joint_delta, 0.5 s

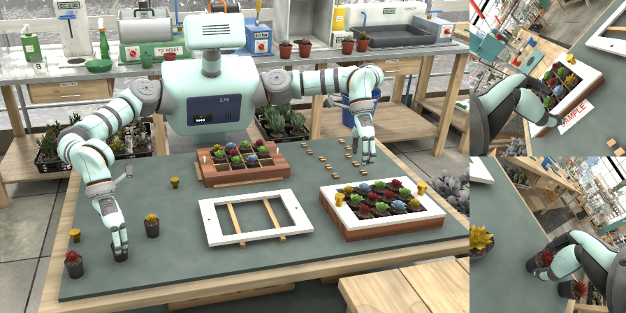R joints 81 63 -36 73 95 -85 33, 717 -312 55, 0 -1 -100, 96 26 0, 33, tips 13 15 105, 18 60 106, 3 60 105. L joints 82 93 -42 109 107 -89 67, 579 335 132, 0 0 -100, -100 0 0, 50, tips 13 -8 105, 18 -71 106, 4 -70 106. Torso joints 100. Base. Camera 1497 -203 699, -85 17 -49, 20 98 0

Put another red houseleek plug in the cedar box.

R575516501504568408544484t501507499i500495499m500498500 L500500500501500500500499t500500500m500500500 B500500500
